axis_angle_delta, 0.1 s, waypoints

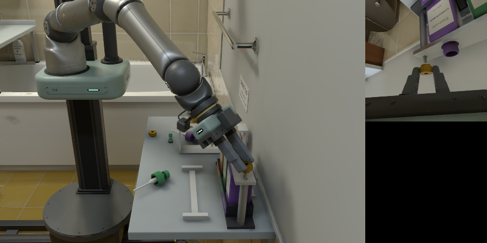R 697 556 170, 43 58 -70, -81 59 -1, 26. Camera 1324 417 572, -90 1 -44, 1 100 0

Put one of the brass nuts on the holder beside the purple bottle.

position: 0.0 0.0 -1.4; rotation: 0.06 0.49 0.87 1.0; gripper: 2.0
